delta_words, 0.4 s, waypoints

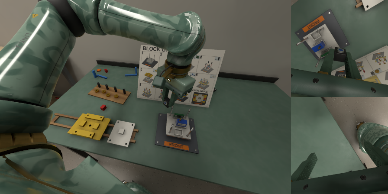R 438 247 -9, 0 100 1, -52 1 -85, 110. L 86 273 247, -1 100 0, -58 0 81, 25. Base. Head 29 46. Camera 445, 0 72 70, 100 0 0

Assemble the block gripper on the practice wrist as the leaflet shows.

R right 0 tipaway 0 L right 41 down 6 near 56 ccw 29 close 25 B500500500 E500500
